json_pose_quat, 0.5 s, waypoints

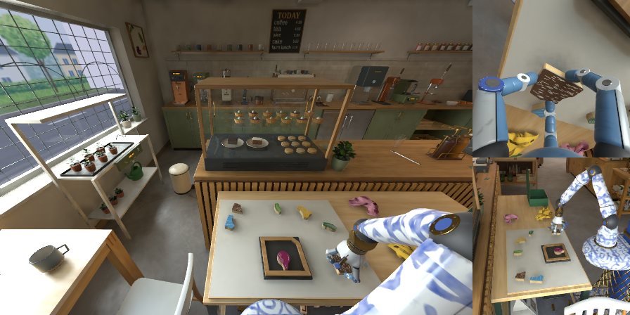R 344 -288 864, 4 -4 -100, 100 0 4, 50, tips 0 -32 142, 30 15 143, -30 15 143. Base. Camera 29 149 1581, 85 -1 -52, -1 -100 0
{"arm": {"position": [0.344, -0.288, 0.864], "rotation": [0.030, 0.709, 0.705, -0.001], "gripper": 0.050, "thumb": [0.000, -0.032, 0.142], "index": [0.030, 0.015, 0.143], "middle": [-0.030, 0.015, 0.143]}, "base": [0.000, 0.000, 0.000]}

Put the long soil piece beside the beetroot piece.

{"arm": {"position": [0.351, -0.234, 0.887], "rotation": [0.151, 0.505, 0.850, -0.021], "gripper": 0.035, "thumb": [0.000, -0.027, 0.140], "index": [0.017, 0.011, 0.139], "middle": [-0.017, 0.011, 0.138]}}
